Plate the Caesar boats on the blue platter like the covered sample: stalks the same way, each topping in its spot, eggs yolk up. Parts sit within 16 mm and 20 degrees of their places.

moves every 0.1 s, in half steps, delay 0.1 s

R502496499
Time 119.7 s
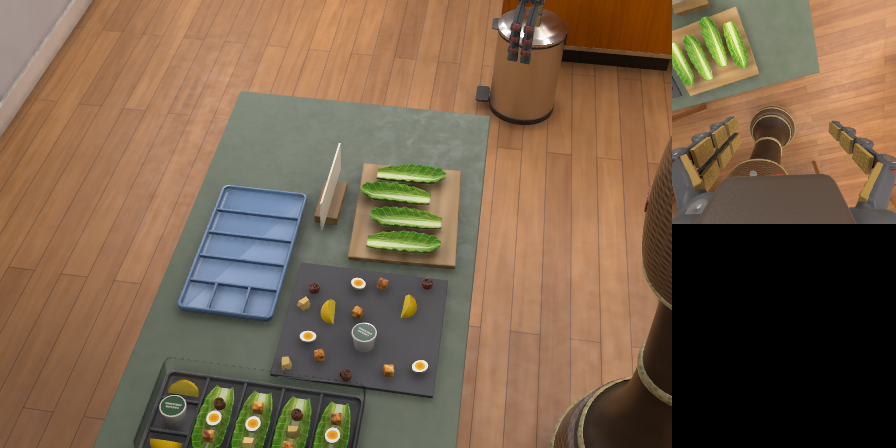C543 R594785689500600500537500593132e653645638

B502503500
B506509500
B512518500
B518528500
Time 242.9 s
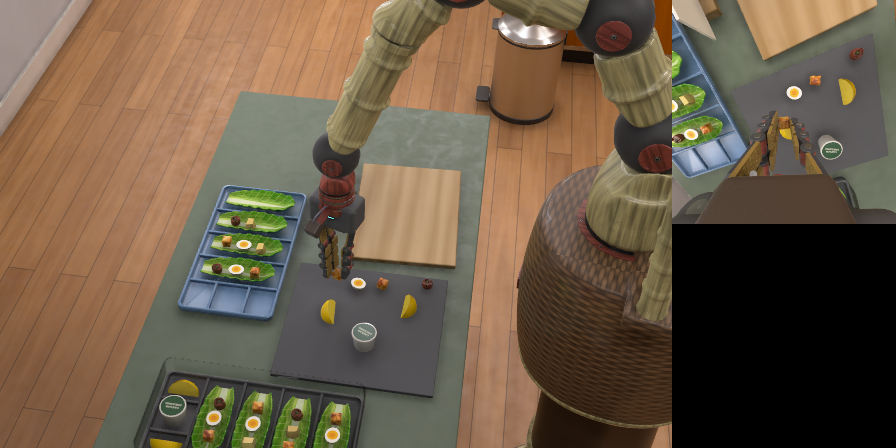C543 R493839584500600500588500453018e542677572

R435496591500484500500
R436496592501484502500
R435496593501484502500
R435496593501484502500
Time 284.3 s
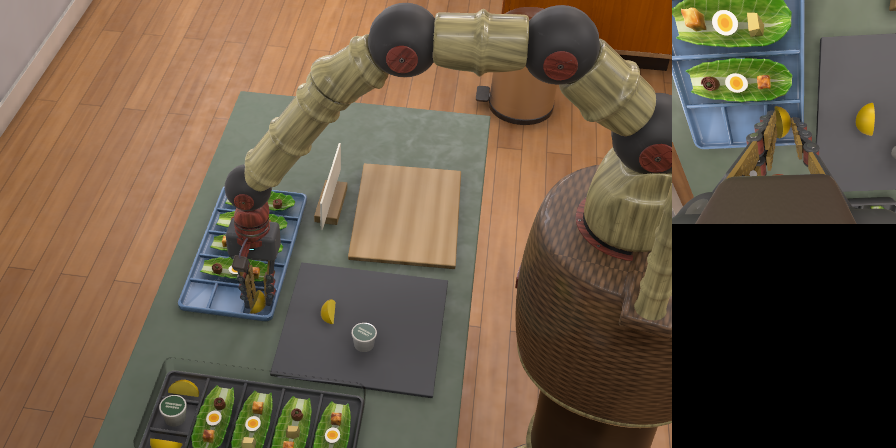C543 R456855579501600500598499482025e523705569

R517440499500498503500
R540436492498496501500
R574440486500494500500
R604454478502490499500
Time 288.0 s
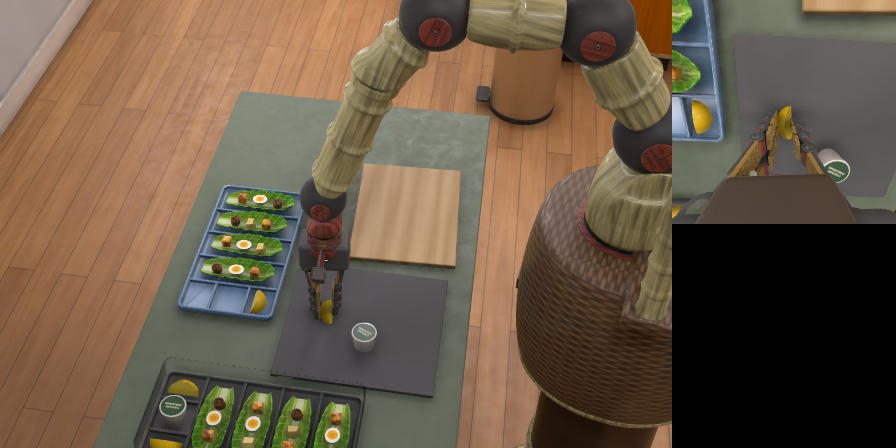C543 R488855572500600501600500492020e533691566

R503468500
R494450502
R481438505
R456438510500502500500
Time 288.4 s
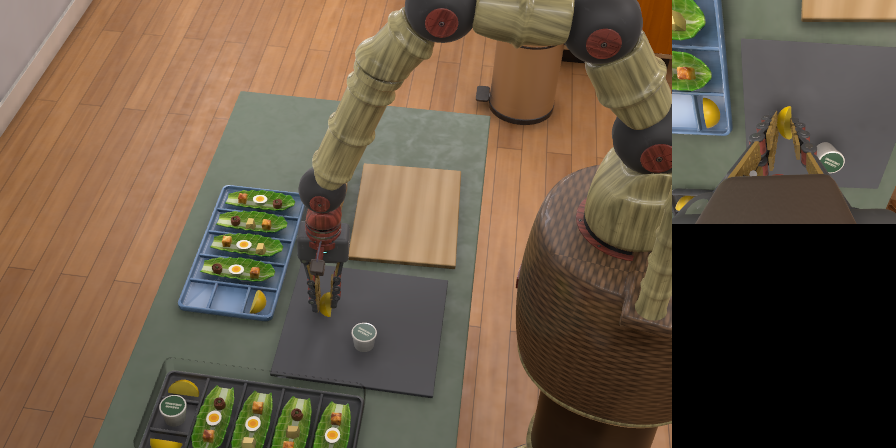C543 R487849572500600501600500492020e536687566

R425446516499504498500
R400462521499504498500
R389482522500504500500
R389494522501506502500
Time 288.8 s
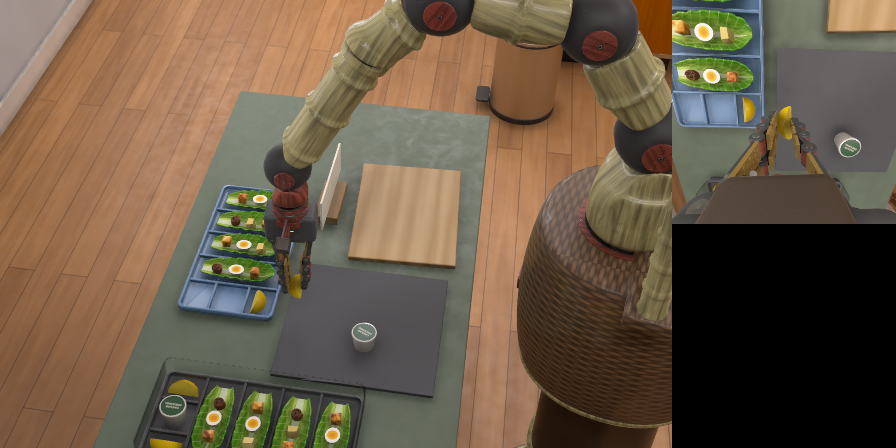C543 R471839576501600500599499489020e534685567

R390498521500506503500
R391494523500504503500
R391494523500504503500
R393502521500506503500
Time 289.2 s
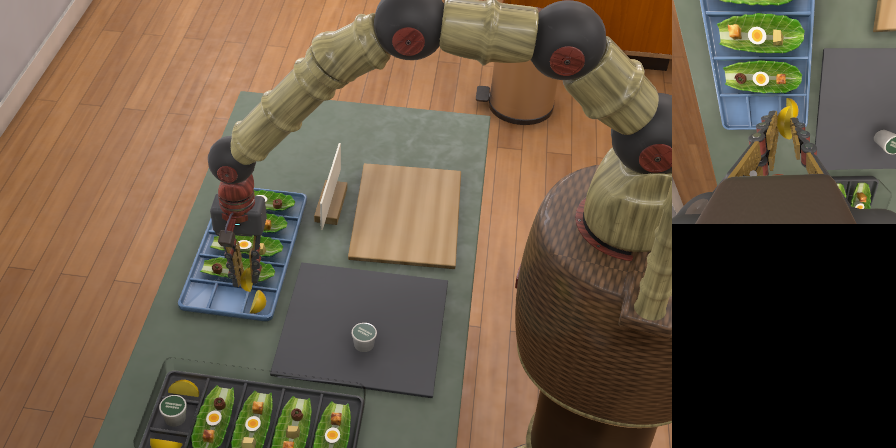C543 R448839580502600500599498486020e525697569

R394516520
R412532519500504503500
R439542514
R471546509501502504500
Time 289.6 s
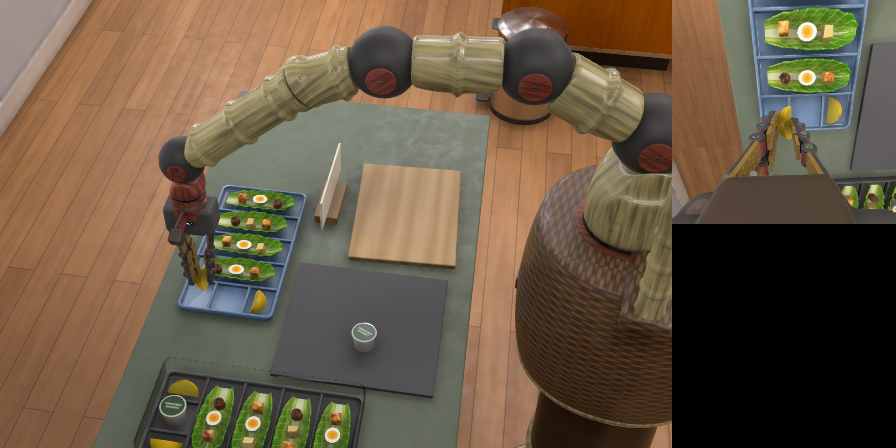C543 R427844584502600500598498483020e516715571

R493538504
R503530500
R506522501
R504518502
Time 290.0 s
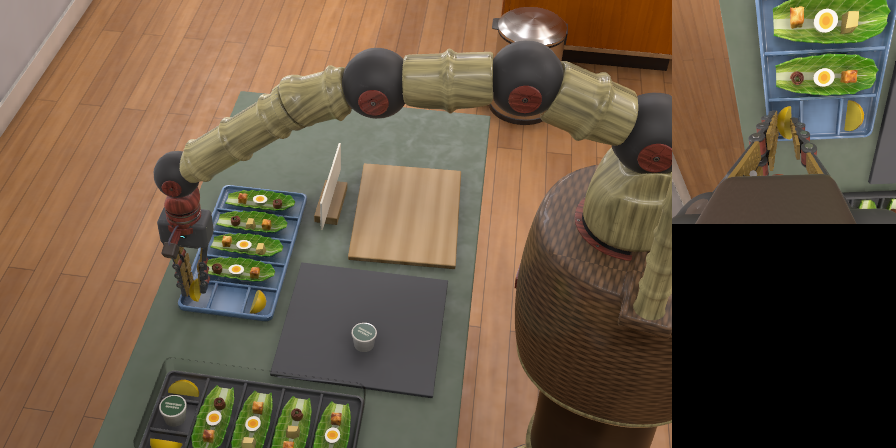C543 R425852584500600500598500482020e513725571

R503512500
R503504500
hold
hold
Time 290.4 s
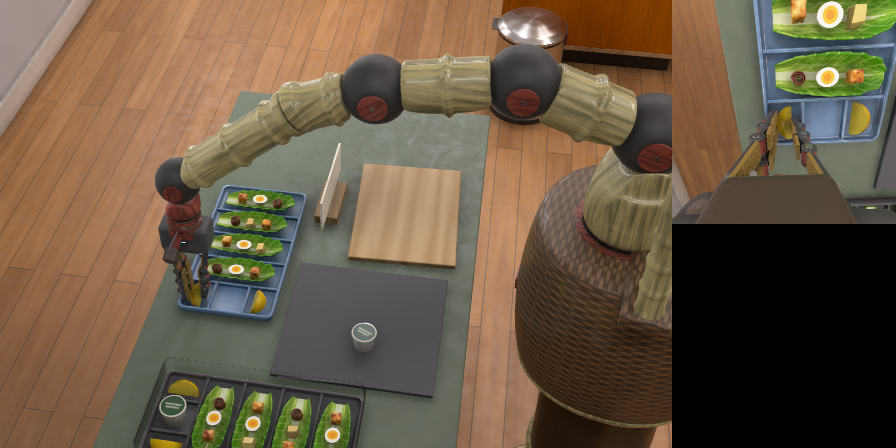C543 R425855584500600500598500482020e513728571

hold
hold
hold
R504494502
hold
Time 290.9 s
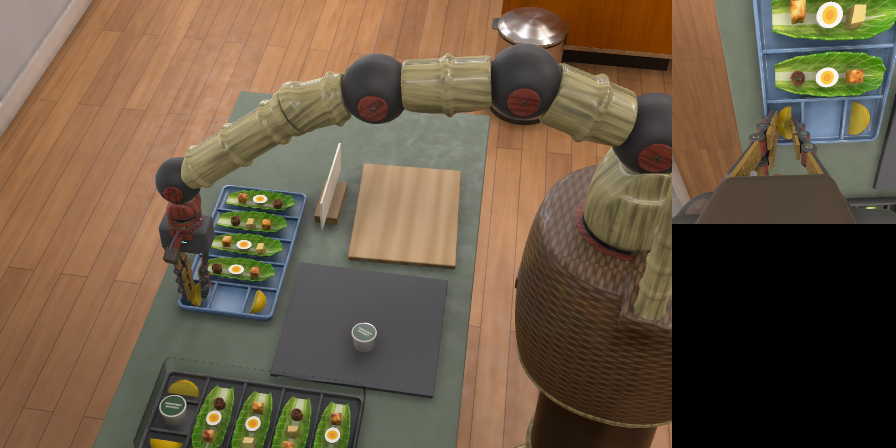C543 R425855585500600500598500482020e513728571

hold
hold
R503496500
R503496500500500500510
R503496500500500500504
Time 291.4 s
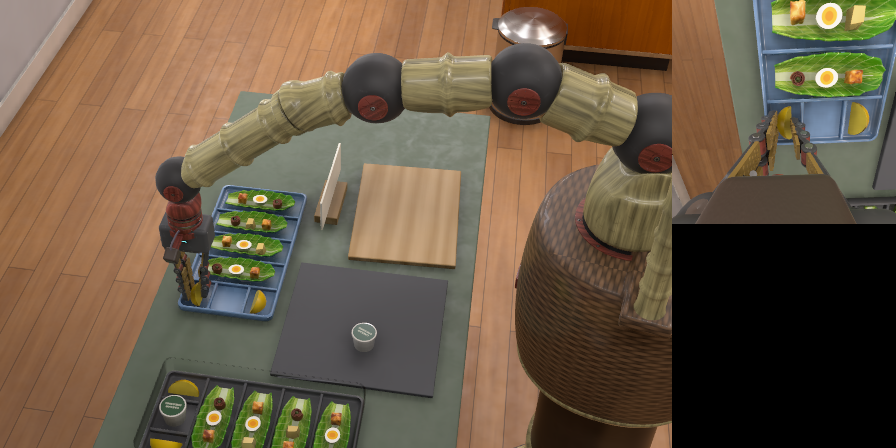C543 R425855585500600500598500482020e513728571

hold
hold
hold
hold
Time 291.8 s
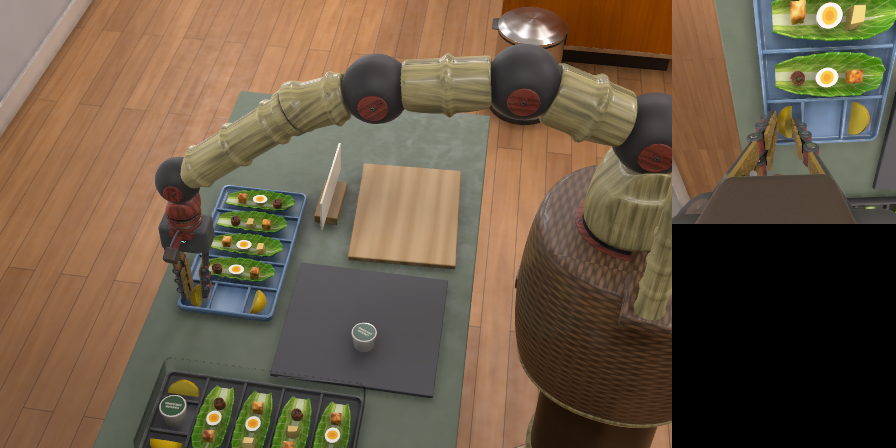C543 R425855585500600500598500482024e513728571

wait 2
R503478500500500500532
R506458501
R519438495
R541434487
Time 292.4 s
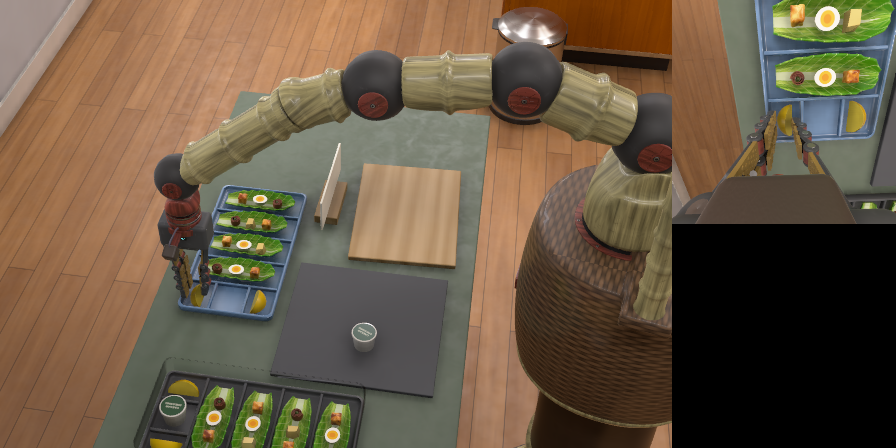C543 R424851585500600500598500482024e513725571

R569438474500498500500
R596448465
R616466455499496498500
R621480454
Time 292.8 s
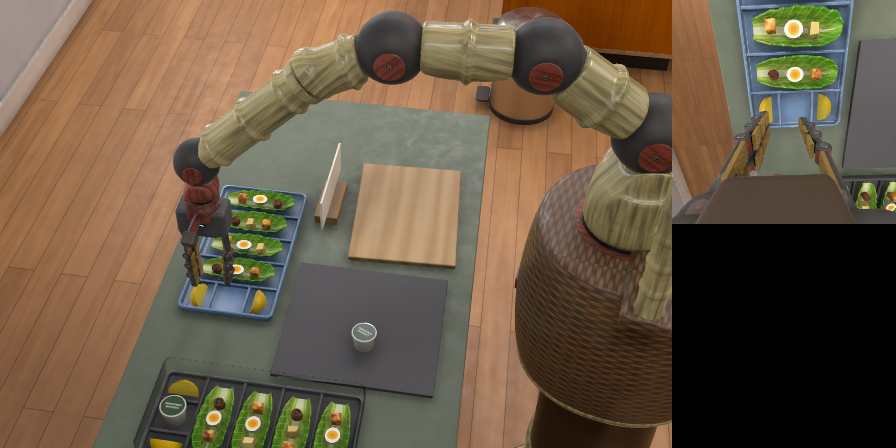C543 R437840580500600501599500483052e520705568

R625492453500498497500
R623496455500498497500
R624498452499496498500
R625498453499496498500
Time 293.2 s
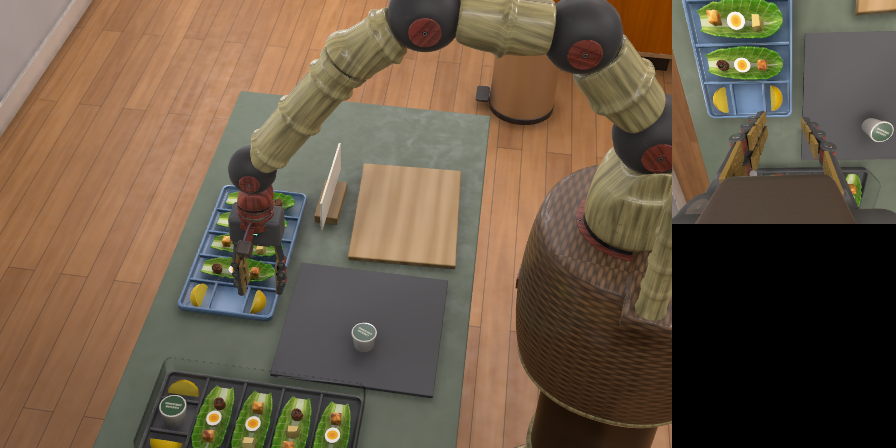C543 R461838570499600501599501485056e531688563

R625496453
R625496453500498497500
R622498456500496497500
R615498457
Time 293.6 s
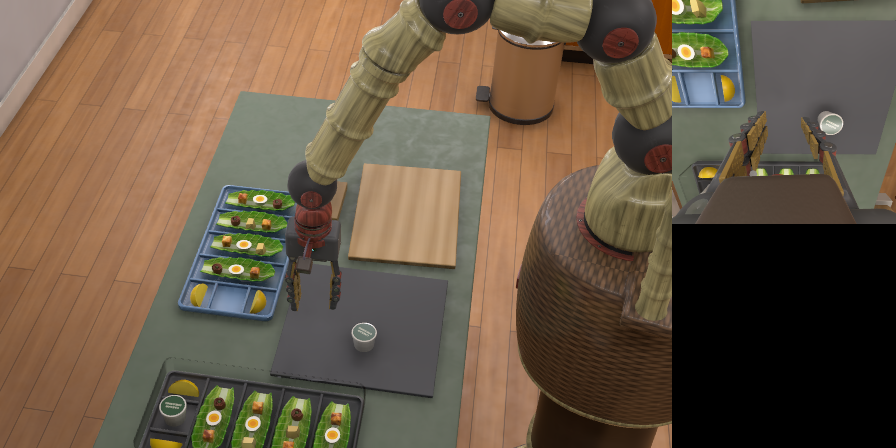C543 R486838560499600501599501487056e541678558

R590496467
R559496480499498498500
R528498493
hold
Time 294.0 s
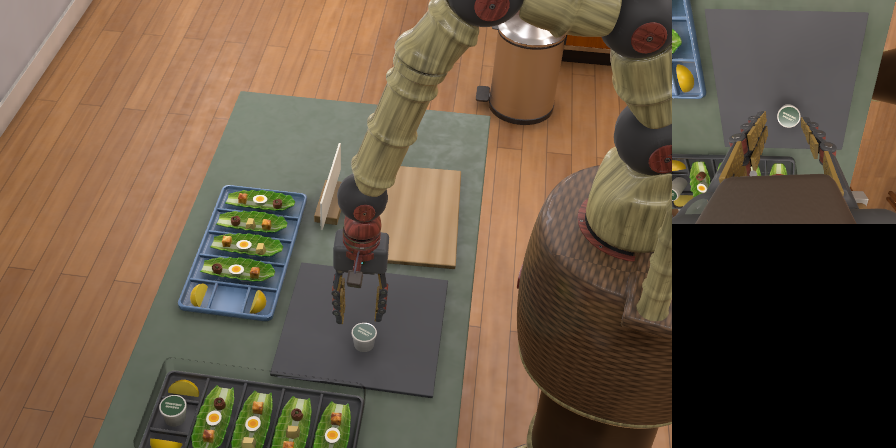C543 R505838553499600501599501489056e548673553

hold
hold
R503520497
R503542497
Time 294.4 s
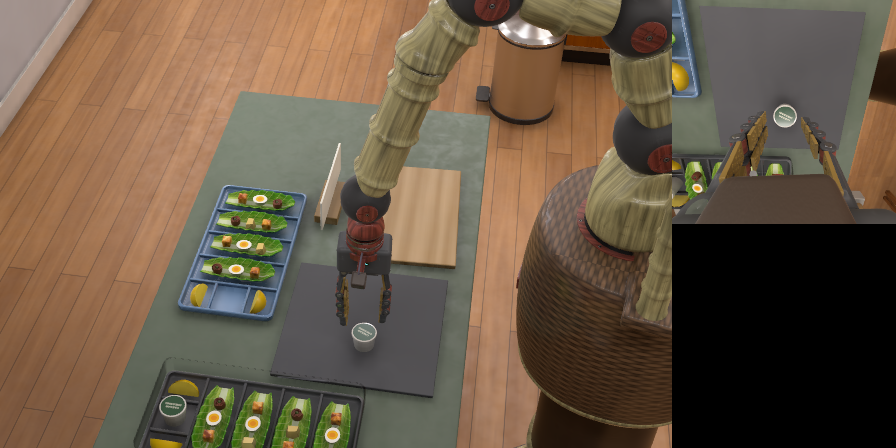C543 R506838553500600501599500490056e548673553

R502548499
R498536501
R501526502
R504520502
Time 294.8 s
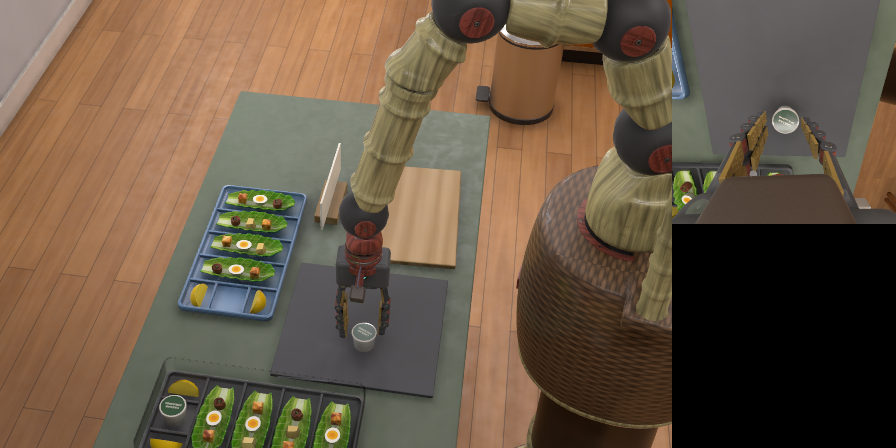C543 R505847552500600501599500490056e543680553

R506512501
R506508501
hold
R501500502
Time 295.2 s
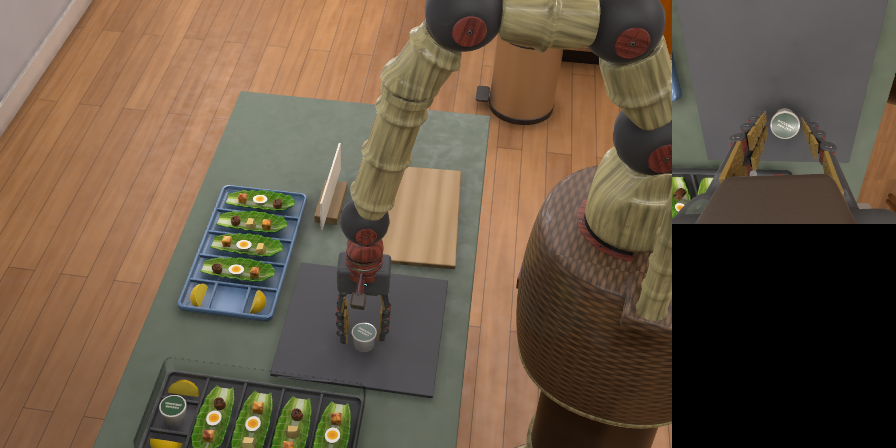C543 R506850552500600500599500490056e541683553

hold
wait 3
R503496500500500500488
hold
hold
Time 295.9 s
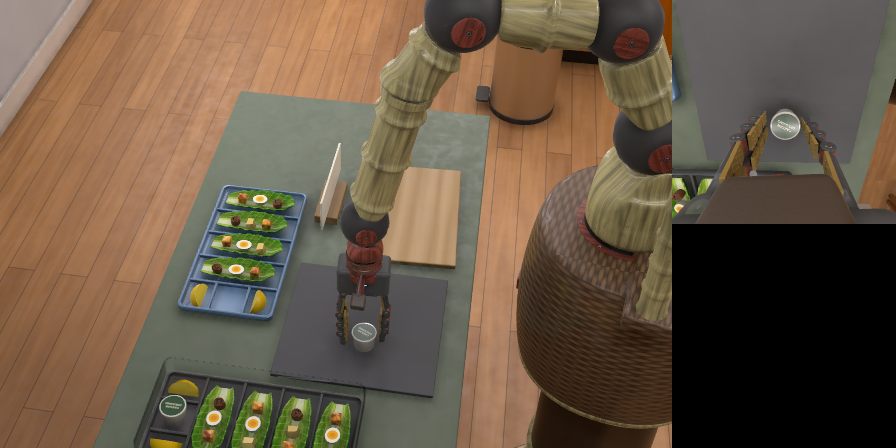C543 R505851552500600501599500490056e541683553

hold
hold
hold
R504498502500500500497
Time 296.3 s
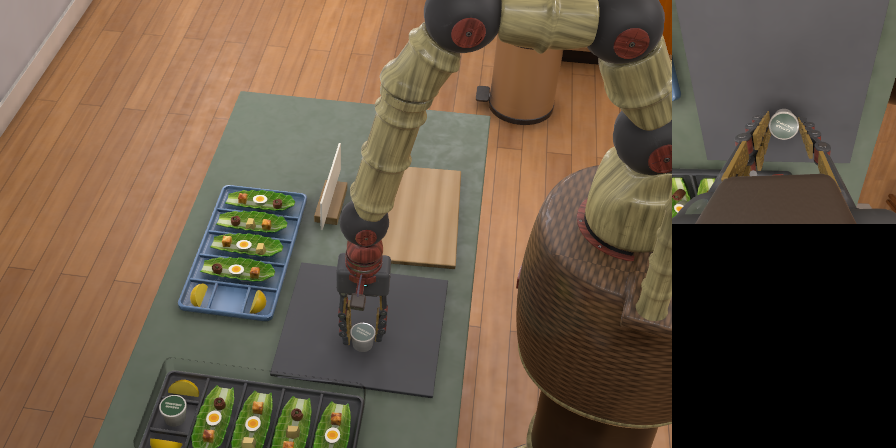C543 R505851552500600501599500490045e541683553

hold
R504488502
R503470500
R495450504500496500500
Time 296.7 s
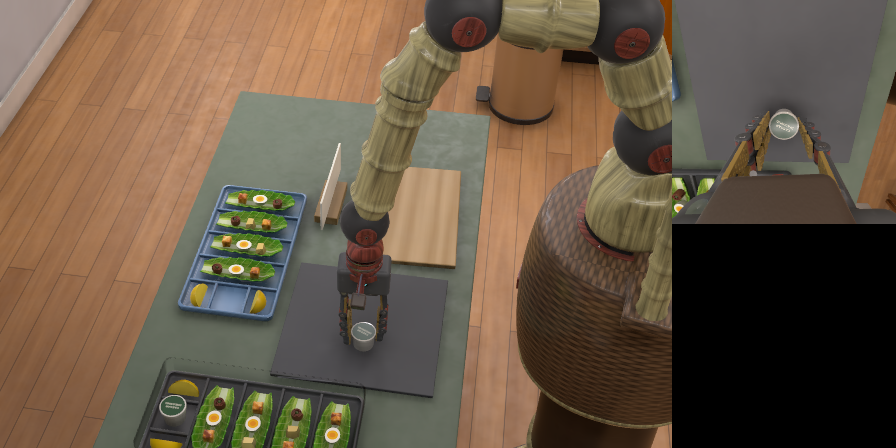C543 R506850552500600501599500490045e541683553

R486436509500486500500
R467442517500470500500
R442456527500448500500
R427478534499434498500
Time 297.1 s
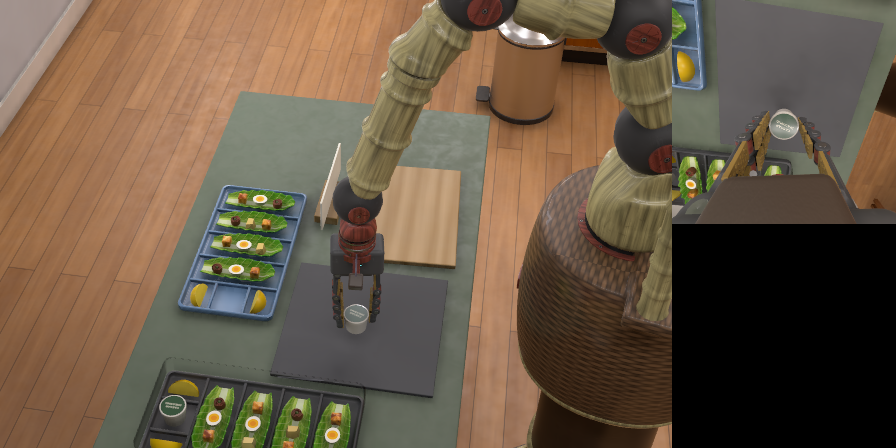C543 R501839554500600501600500504045e546675554

R415490539499426498500
R418496539500424500500
R418494539501424502500
R421494537500426503500
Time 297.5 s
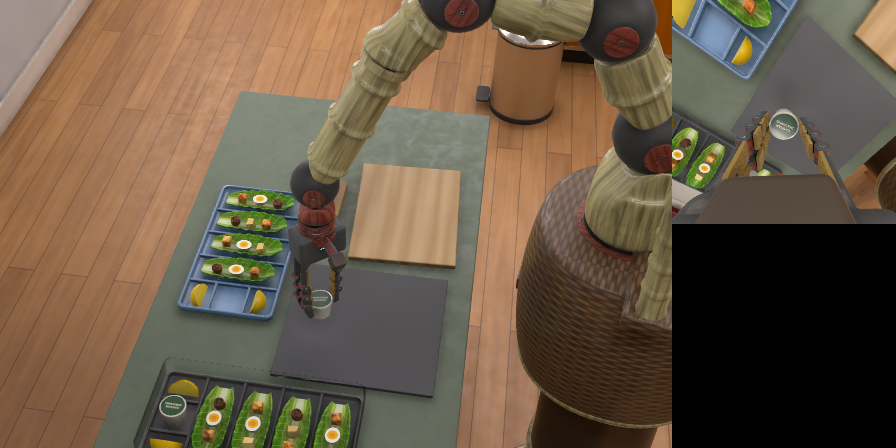C543 R484837562501600500584499554045e540679559

R421496540498426501500
R420496541500424500500
R417496541501424502500
R418496539500424503500
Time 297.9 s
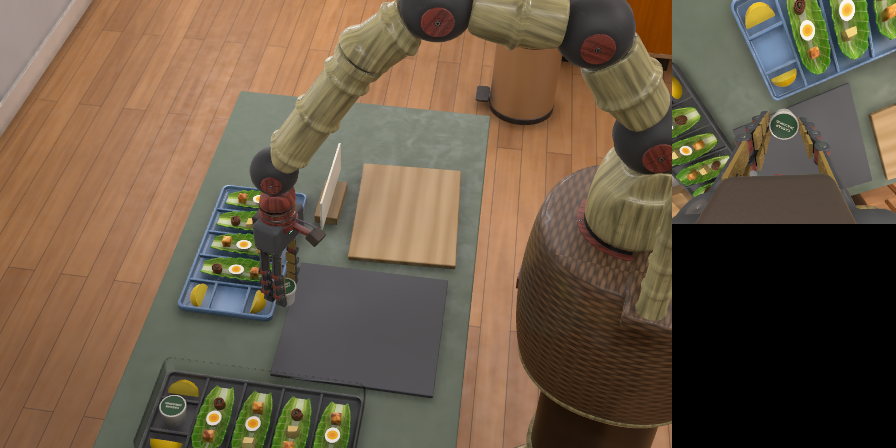C543 R469837569501600500551499586045e533685563

R420496538500424503500
R421498537500426503500
R423502538500428503500
R436514532501438502500
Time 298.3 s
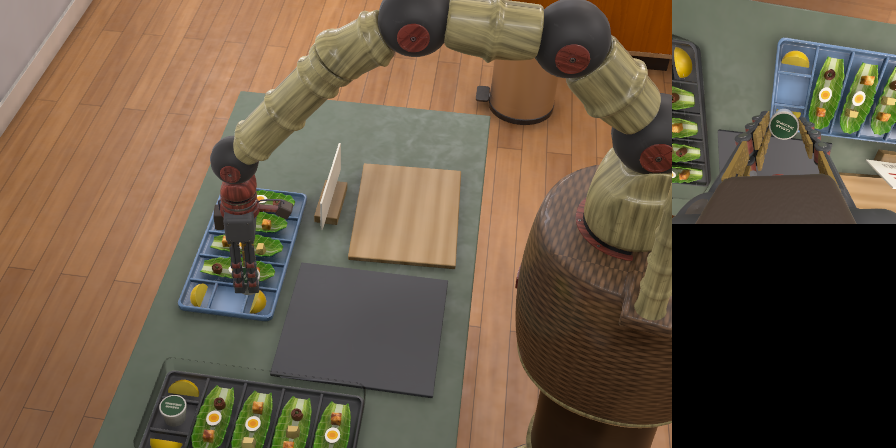C543 R450838578501600500494500600045e526694567

R457532523501456502500
R479542512501476502500
R494540505
R501530502500498503500
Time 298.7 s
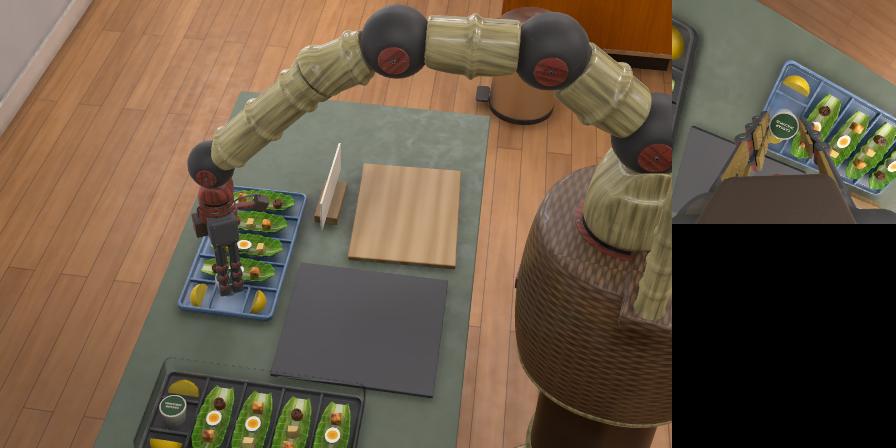C543 R441845582501600501466500594045e520706570

R504524499
R506516501
R503510500
R501502502
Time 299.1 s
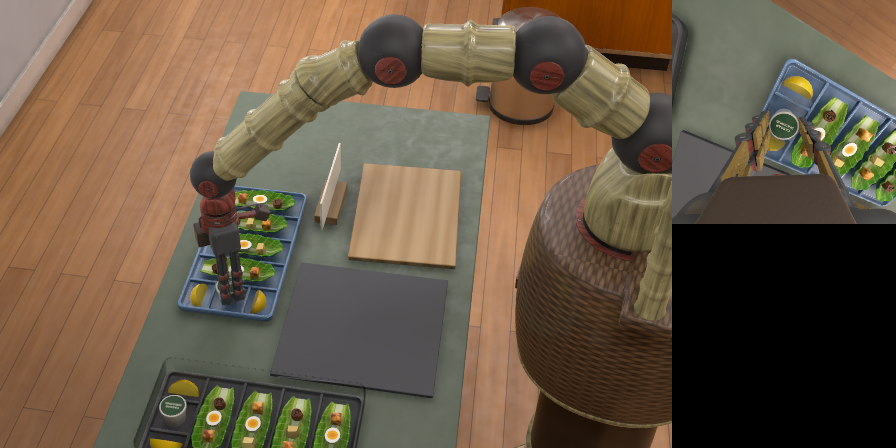C543 R441850582500600500466500594045e519710570

hold
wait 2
R504496502500500500506
hold
R503496500
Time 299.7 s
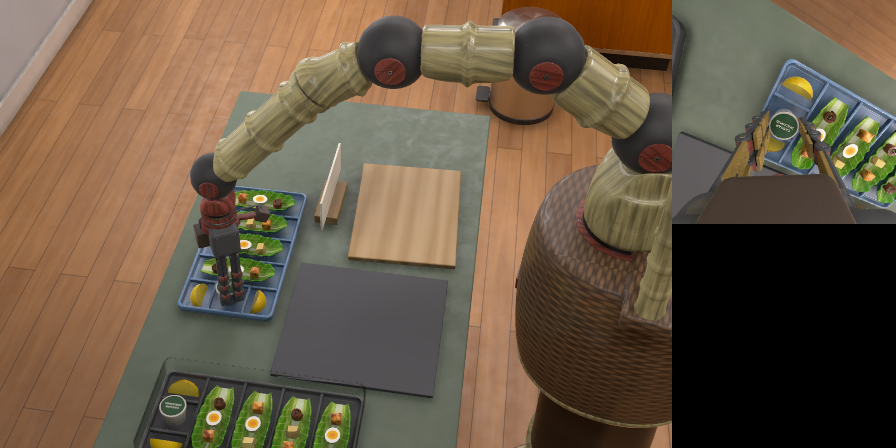C543 R441850582500600500466500594045e519711570

hold
hold
hold
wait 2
R503478500500500500540
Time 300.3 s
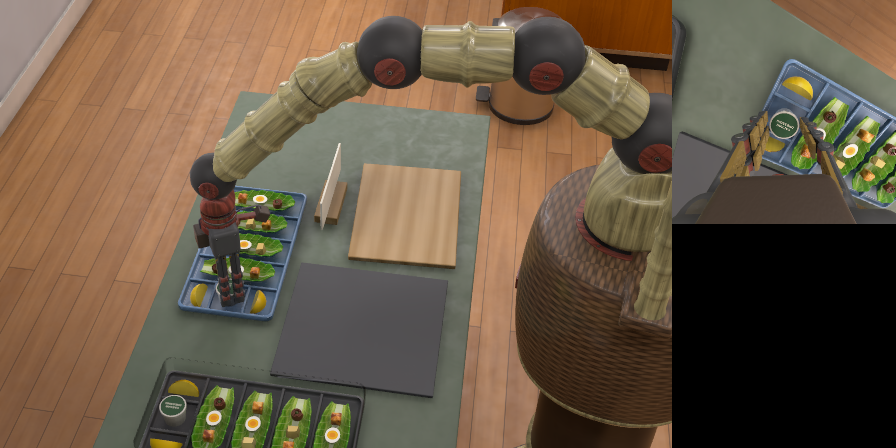C543 R441850582500600500466500594051e519711570

R503458500500500500540
R501444502498500501540
R506440501500500500540
R504414502500500500540
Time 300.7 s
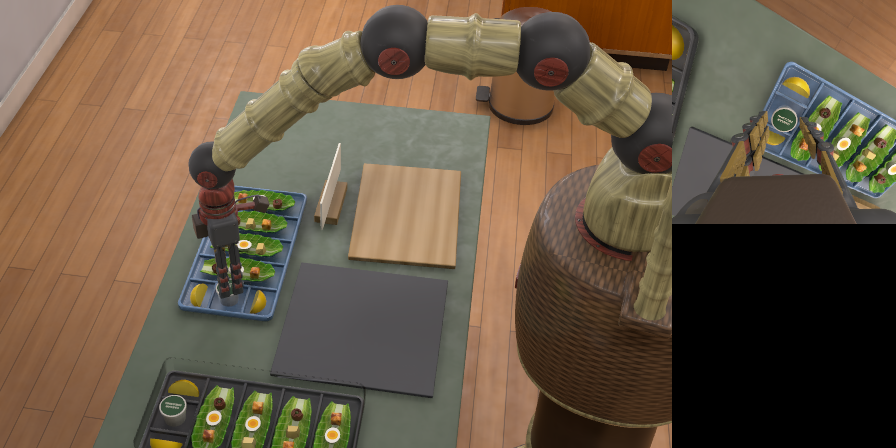C543 R441843582500600500466500594052e520706570

R501384502500500500540
R500372500500500500540
R503380500499500498540
R503400500499500498540
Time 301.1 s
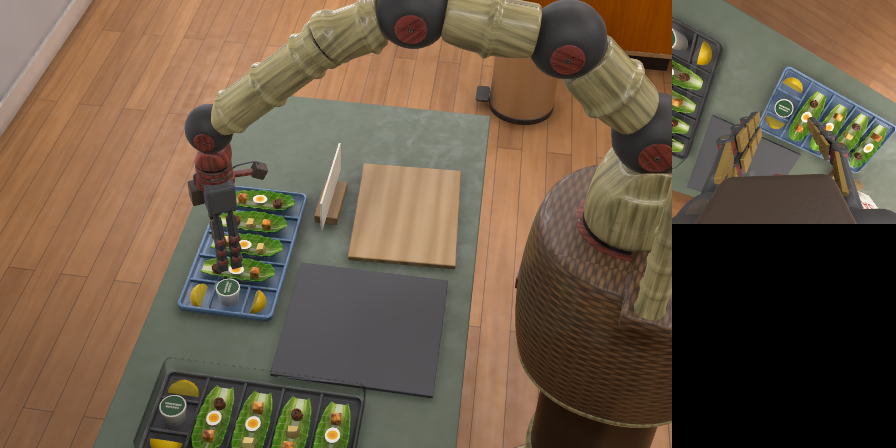C543 R441824582499600501466499594076e526692569

R501420502499500498540
R501452502500500497539
R501474502
hold
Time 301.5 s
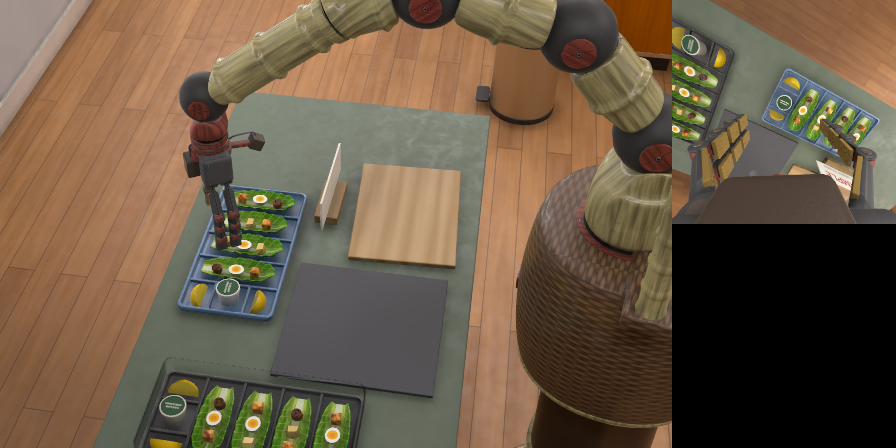C543 R441808582500600500466500594115e530683568

hold
hold
hold
hold
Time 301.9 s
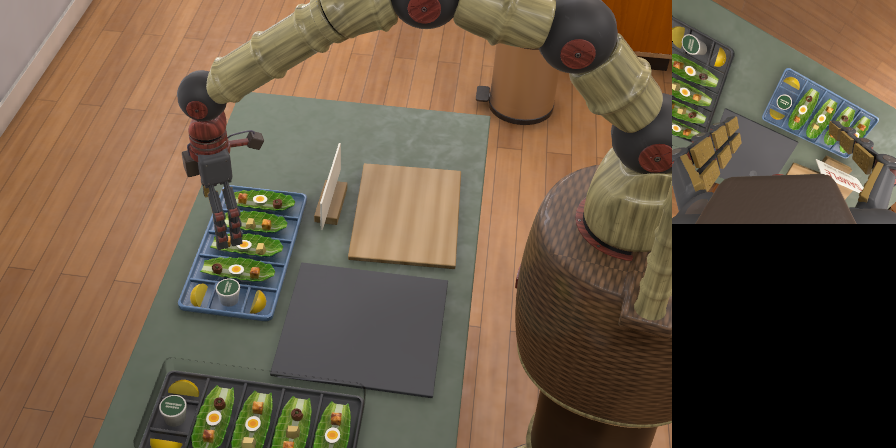C543 R441807582501600500466500594132e530683568

hold
hold
hold
hold
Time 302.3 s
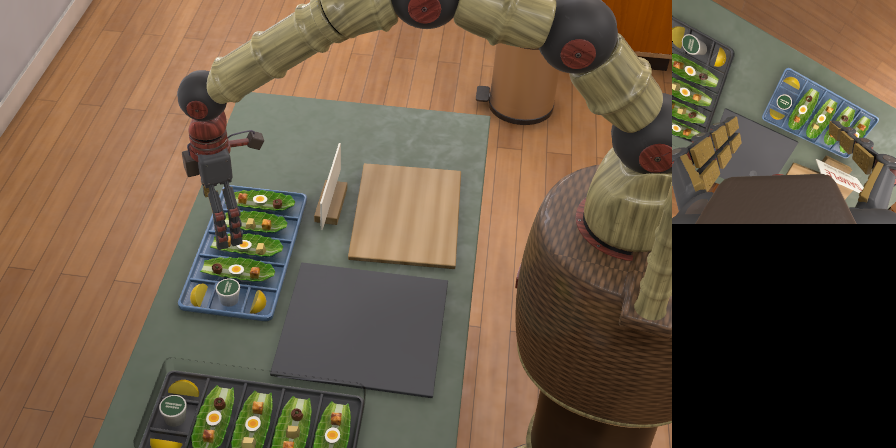C543 R441807582501600500466500594132e530683568

hold
hold
hold
hold
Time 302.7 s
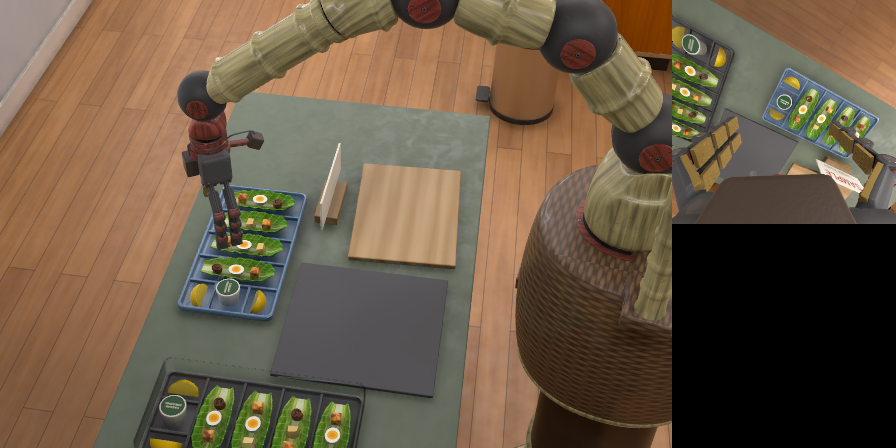C543 R441807582501600500466500594132e530683568

done
